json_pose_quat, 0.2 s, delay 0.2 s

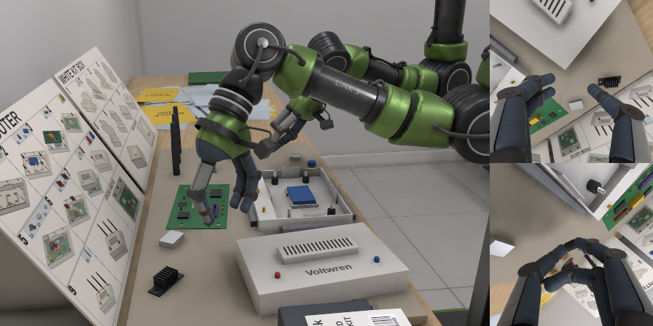R 472 -172 81, 64 -1 -76, 57 67 48, 0, tips 0 -15 149, 12 12 147, -12 -22 98. L 608 186 109, 1 1 -100, 76 65 1, 48, tips 0 33 145, 12 -32 146, -12 -32 146. Base. Camera 643 804 435, -10 -92 -38, -99 11 -1
{"right": {"position": [0.472, -0.172, 0.081], "rotation": [0.315, 0.383, 0.858, 0.137], "gripper": 0.000, "thumb": [0.000, -0.015, 0.149], "index": [0.012, 0.012, 0.147], "middle": [-0.012, -0.022, 0.098]}, "left": {"position": [0.608, 0.186, 0.109], "rotation": [0.005, 0.417, 0.909, 0.005], "gripper": 0.048, "thumb": [0.000, 0.033, 0.145], "index": [0.012, -0.032, 0.146], "middle": [-0.012, -0.032, 0.146]}, "base": [0.000, 0.000, 0.000]}

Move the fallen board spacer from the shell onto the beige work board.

{"right": {"position": [0.479, -0.218, 0.055], "rotation": [0.261, 0.245, 0.931, 0.065], "thumb": [0.000, -0.011, 0.148], "index": [0.012, 0.007, 0.145], "middle": [-0.012, -0.022, 0.099]}, "left": {"gripper": 0.049, "thumb": [0.000, 0.034, 0.145], "index": [0.012, -0.033, 0.146]}}
